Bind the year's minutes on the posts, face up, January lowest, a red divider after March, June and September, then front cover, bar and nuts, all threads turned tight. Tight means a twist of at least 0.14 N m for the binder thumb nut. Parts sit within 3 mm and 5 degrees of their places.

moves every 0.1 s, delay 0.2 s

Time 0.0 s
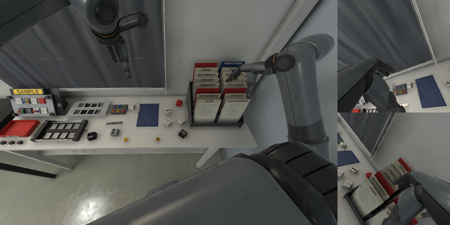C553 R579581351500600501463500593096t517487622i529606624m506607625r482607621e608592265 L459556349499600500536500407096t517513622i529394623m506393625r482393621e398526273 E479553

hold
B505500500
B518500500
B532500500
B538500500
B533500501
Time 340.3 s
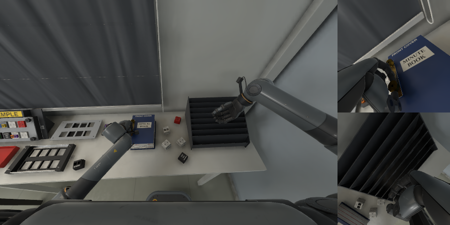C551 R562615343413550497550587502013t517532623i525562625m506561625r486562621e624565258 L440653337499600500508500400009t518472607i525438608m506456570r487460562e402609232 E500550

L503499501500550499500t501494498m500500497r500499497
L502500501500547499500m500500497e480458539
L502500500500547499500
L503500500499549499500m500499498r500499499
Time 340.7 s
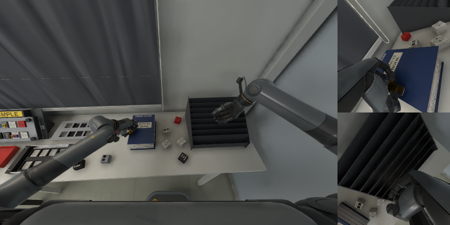C551 R562615343413550497550587502013t517532623i525562625m506561625r486562621e624565257 L441654338499600500434500425008t516472607i525438608m506456566r487459559e382586244 E500550

L503500499499552500500
L504500499499556500500r500499499
L504500499499545499500t501497499i500504499
L503500499499525499500t500501500i500501500m500501501r500501501
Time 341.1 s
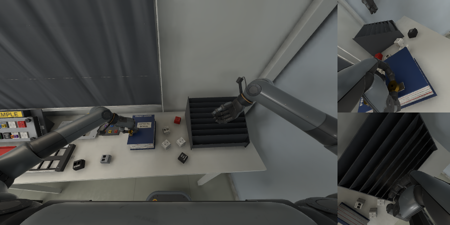C551 R562615343413550497550587502013t517532623i525562625m506561625r486562621e624565258 L441654338500600501401500488009t517472607i525438608m506455564r487458557e383580261 E500550

L501500499499494500500i500499500r500501501
L499500500499464501500t499502500i500498500
L498500500500448501500t499502500i500498500
L498500499500447500500t500503500i500497500e487505454
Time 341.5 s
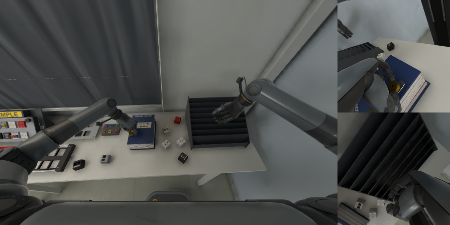C551 R562615343413550497550587502013t517532623i525562625m506561625r486562621e623565257 L442653338501600500403501523010t517473608i525438609m506456564r487459557e387582268 E500550

L499500498500448499500t500503499i500497499e499523450
L498500499500448499500t501502500i501497500m500500501r500500501e508531451
L498500500501448500500t501500500m500500505r500501505
L498499500501447501500m500501507r500501505
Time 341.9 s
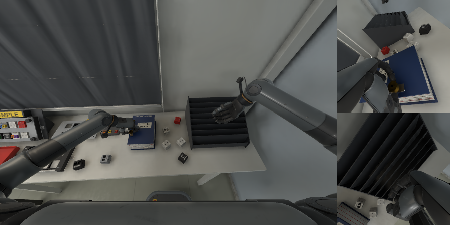C551 R562615343413550497550587502013t517532623i525562625m506561625r486562621e624565258 L441654338500600499414500450015t516476607i526434609m506456564r487459557e382585250 E500550

L498499499501446500500i500499500m500500506r500501506e546552465
L497500498501443500500m500500505r500500505
L497500498500441501500
L499500498499440501500m500500502r500500502
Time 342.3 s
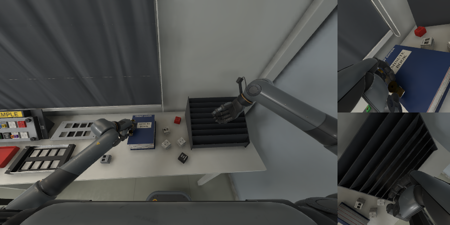C551 R562615343413550497550587502013t517532623i525562625m506561625r486562621e624565258 L441653338501600500473500404016t517477607i526432609m506457571r487460563e394602234 E500550

L500501497500439501500t501498500i500502500e563528514
L500501497500440501500t500495500i499505500
L501500497499442501500t500495500e546511534
L502499497499458501500t500501500i499505500
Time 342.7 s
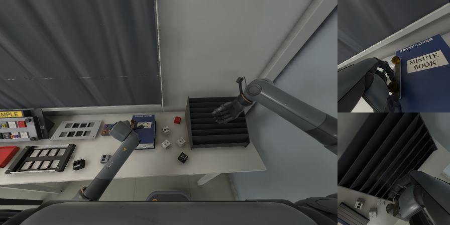C551 R562615343413550497550587502013t517532623i525562625m506561625r486562621e623565258 L440654337501600500556500417016t517476607i526432609m506457574r487460566e421618233 E500550

L500499499500478502500t501502500i499505500
Lt501500499i500501499
L500500499499498500500t501496499i500503498m500500499r500500499
Lt501493498i500505497m500500497r500500497
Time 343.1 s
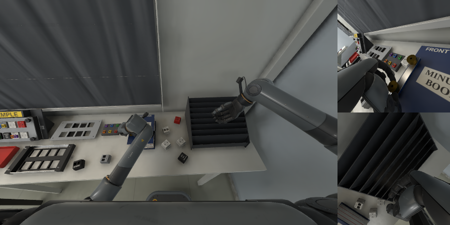C551 R562615343413550497550587502013t517532623i525562625m506561625r486562621e623565257 L440653336500600501593500464012t517475608i525438609m506457574r487460566e435621242 E500550

Lt501493498
L500499500500501500500t501492498i500507497m500500497r500500497e495499500
L499499501500517500500i499508497m500500497r500500497e479497490
L498499501501537500500m500500497r500500497
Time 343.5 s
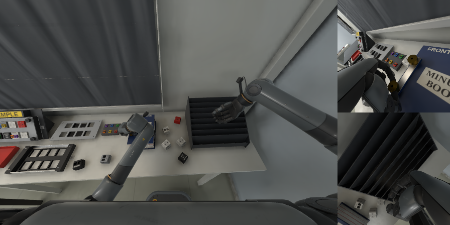C551 R562615343413550497550587502013t517532623i525562625m506561625r486562621e623565257 L440653336500600500594500465009t517473607i525438608m506457572r487460564e435621243 E500550

L498499501501538500500m500500497r500500497
L499500501500527500500m500500497r500500497
L499500501500519500500
L500500501501518500500m500500497r500499498
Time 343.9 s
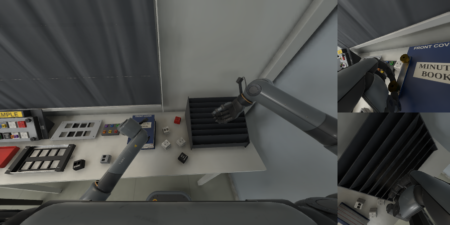C551 R562615343413550497550587502013t517532623i525562625m506561625r486562621e623565258 L440653336500600500573500432009t517473608i525439609m506456568r487460560e424619237 E500550

L499499500501517500500e479492493
L499499500500518500500
L500500501500529500500t501493497m500499499r500499499
L500500502500543500500
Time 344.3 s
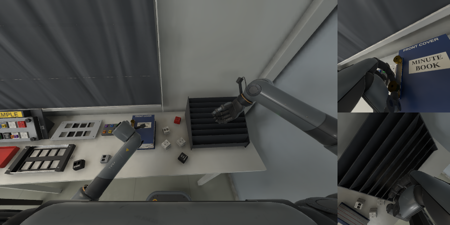C551 R562615343413550497550587502013t517532623i525562625m506561625r486562621e623565257 L440653337499600501552501415009t517472608i525439609m506456565r487459558e415616233 E500550

L500500502500551499500
L501500502500552499500e446455513
L502500502500552499500
L503500501500550499500
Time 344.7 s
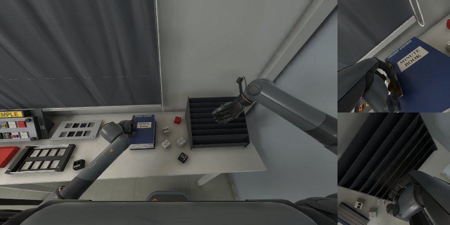C551 R562615343413550497550587502013t517532623i525562625m506561625r486562621e623565258 L440654337499600500498500400009t517472608i525438609m506456564r487458557e399607232 E500550

L502500501500549499500
L502500500500548500500e485464539
L500500500500483500500e508517485
hold
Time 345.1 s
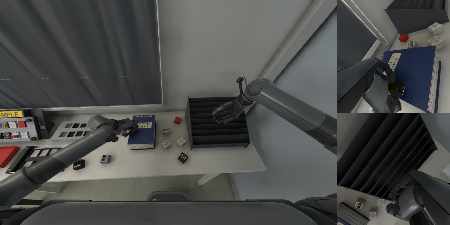C551 R562615343413550497550587502013t517532623i525562625m506561625r486562621e624565258 L441654338500600500430500428009t518472608i525438609m506456564r487458557e382584246 E500550

L500498499
hold
hold
L500500502500500500500t501496499i499504498
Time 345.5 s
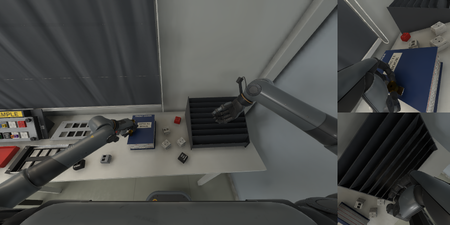C551 R562615343413550497550587502013t517532623i525562625m506561625r486562621e623565258 L441654338500600500441500419009t516472607i525438609m506455564r487458557e383588243 E500550

L499500503t500499500i500500501
Lt500501500i500499500
Lt500502500i500498500
Lt500503500i500498499
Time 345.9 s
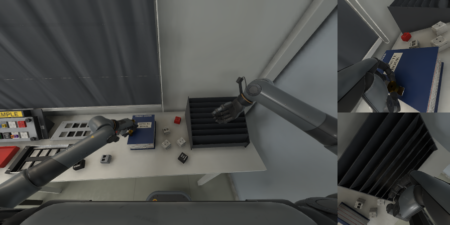C551 R562615343413550497550587502013t517532623i525562625m506561625r486562621e623565258 L441654338500600500441500419009t516472608i525438609m506455564r487458557e383588243 E500550

Li500497500
Lt499504500i500496500
hold
Lt502497500i500504500m500501511r500502510
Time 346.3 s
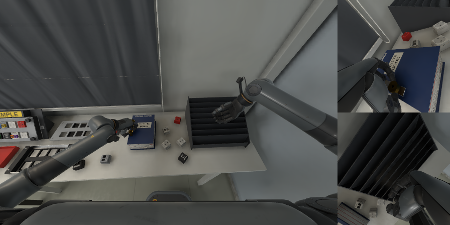C551 R562615343413550497550587502013t517532623i525562625m506561625r486562621e624565257 L441654338500600500441500419014t516476608i526435609m506455564r487458557e383588243 E500550

Lt502495500
L500499501499500499500t502495499i500506499
Lt501501499i500506499
L500499500500500500500i500505500
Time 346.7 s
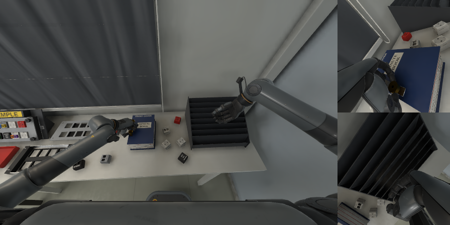C551 R562615343413550497550587502013t517532623i525562625m506561625r486562621e623565257 L440654338500600500441500419012t517475608i525437609m506457572r487460564e383589243 E500550

Lt501496498i500503498
L500500500500501500500t501487496i499508494m500500498r500500498
L500500500500504500500t502481493i499514490m500500497r500500497
L501499500500508500500t502482493i499516490m500500497r500500497
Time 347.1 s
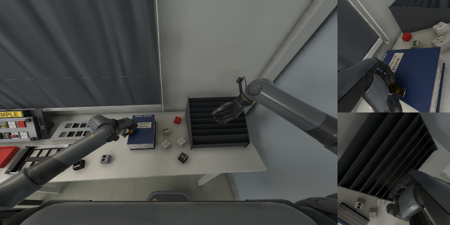C551 R562615343413550497550587502013t517532623i525562625m506561625r486562621e623565257 L441653338500600499441500419011t517476608i525440609m506457575r487460567e383588243 E500550

L501499501500510500500t503481492i499518490m500500497r500500497
L501499501500510500500m500500497r500500497
L501499501500507500500t502482492m500500497r500500497
Lm500500497r500500497
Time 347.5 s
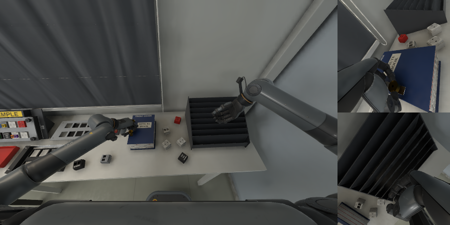C551 R562615343413550497550587502013t517532623i525562625m506561625r486562621e624565257 L441654338500600499434500425008t518473608i525440608m506456571r487460563e382586245 E500550

hold
Lm500500497r500499498
Lt500486494i499514492m500500498
Lt500495498i500505498m500500501r500500501
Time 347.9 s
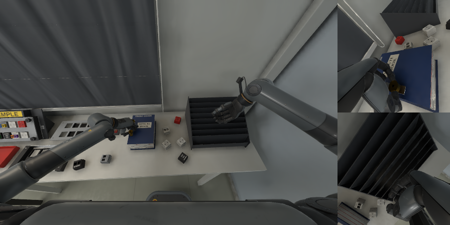C551 R562615343413550497550587502013t517532623i525562625m506561625r486562621e624565258 L441654339500600499430500429008t519473608i525440609m506456567r487460559e381584247 E500550

Lt500501500i500499500
hold
Lt500502500i500499500
Lt499502500i500498500
Lt500505500i501493500m500500501r500500501
Lt499510500i501487499m500500504r500500504
